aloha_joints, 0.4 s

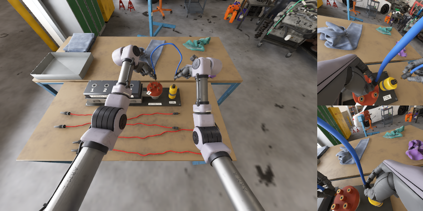R joints 56 -4 66 23 -85 45, 734 -118 218, -2 74 -67, 92 -25 -30, 2, tips 15 35 124, 21 59 125, 5 45 63, -12 43 56, -28 40 51. L joints 74 -9 32 27 -80 32, 740 29 218, -28 -68 -68, -92 0 38, 0, tips 10 -36 124, 21 -54 126, 5 -45 63, -12 -43 56, -28 -40 51. Torso joints 399. Base. Head 0 59. Camera 228 -2 697, 52 0 -86, 0 -100 0
[1.283, -0.162, 0.561, 0.475, -1.389, 0.556, 0.00, 0.010, -0.036, 0.124, 0.021, -0.054, 0.126, 0.005, -0.045, 0.063, -0.012, -0.043, 0.056, -0.028, -0.040, 0.051, 0.972, -0.071, 1.157, 0.394, -1.479, 0.788, 0.02, 0.015, 0.035, 0.124, 0.021, 0.059, 0.125, 0.005, 0.045, 0.063, -0.012, 0.043, 0.056, -0.028, 0.040, 0.051, 0.399, 0.000, 0.000, 0.000, -0.001, 1.031]

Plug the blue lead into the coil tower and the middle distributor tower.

[1.280, -0.161, 0.566, 0.474, -1.392, 0.557, 0.00, 0.019, -0.059, 0.115, 0.019, -0.031, 0.114, 0.005, -0.045, 0.063, -0.012, -0.043, 0.056, -0.027, -0.039, 0.051, 0.970, -0.073, 1.159, 0.391, -1.479, 0.789, 0.00, 0.020, 0.057, 0.115, 0.019, 0.036, 0.114, 0.005, 0.045, 0.063, -0.012, 0.042, 0.056, -0.028, 0.040, 0.051, 0.400, -0.001, 0.002, 0.000, -0.001, 1.031]
